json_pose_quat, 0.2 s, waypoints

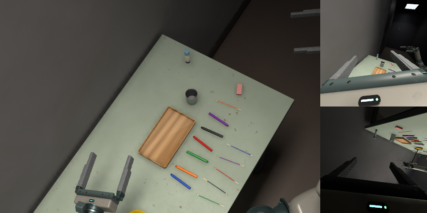R 677 -97 219, 28 96 -7, -96 27 -12, 128. L 381 639 300, 86 -51 -7, -46 -83 33, 128. Camera -233 493 1871, 43 -3 -90, -26 -96 -9
{"right": {"position": [0.677, -0.097, 0.219], "rotation": [0.569, -0.475, 0.557, 0.375], "gripper": 0.128}, "left": {"position": [0.381, 0.639, 0.300], "rotation": [0.286, 0.728, -0.073, 0.619], "gripper": 0.128}}

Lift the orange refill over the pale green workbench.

{"left": {"position": [0.382, 0.639, 0.299]}}
